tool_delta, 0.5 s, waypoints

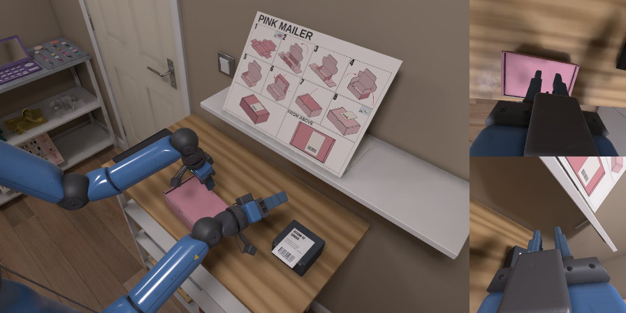R 116 706 566, 83 11 55, 39 -81 -43, 28. L -93 810 715, 20 96 18, 66 0 -75, 26. Base. Camera 1808, 0 70 72, 100 0 0

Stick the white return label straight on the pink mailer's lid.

R455505495486529501500 L500500500 B500500500
